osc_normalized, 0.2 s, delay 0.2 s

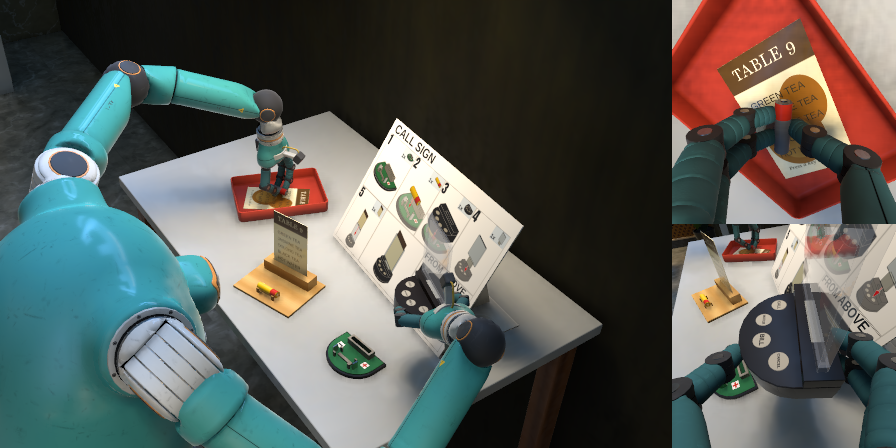R 504 -188 156, 25 83 -49, 96 -29 -1, 71, tips 0 -44 145, 12 44 147, -12 45 147. L 551 416 33, 12 5 -99, -90 -42 -13, 8, tips 0 12 144, 12 -13 146, -12 -13 146. Base. Camera -204 -968 1134, 44 66 -61, 84 -54 2

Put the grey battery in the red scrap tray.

[0.000, 0.000, 0.000, 0.000, 0.000, 0.000, 0.10, 0.000, 0.000, 0.000, 0.000, 0.000, 0.000, 0.000, 0.000, 0.000, 0.000, 0.000, 0.000, 0.000, 0.000, 0.000, 1.00, 0.000, 0.007, 0.011, 0.000, 0.000, 0.000, 0.000, 0.011, 0.002, 0.000, 0.000, 0.000]
